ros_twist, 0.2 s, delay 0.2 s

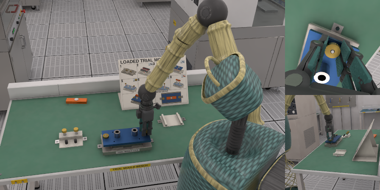R 586 -190 80, -1 0 -100, -87 49 1, 28. Base. Camera -223 731 1122, 56 -61 -56, -73 -69 3

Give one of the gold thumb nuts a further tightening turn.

twist: {linear: {x: 0.000, y: 0.000, z: 0.000}, angular: {x: 0.00, y: 0.01, z: 0.01}}
gripper: {position: 0.000}
cmd_vel: {linear: {x: 0.000, y: 0.000}, angular: {z: 0.00}}
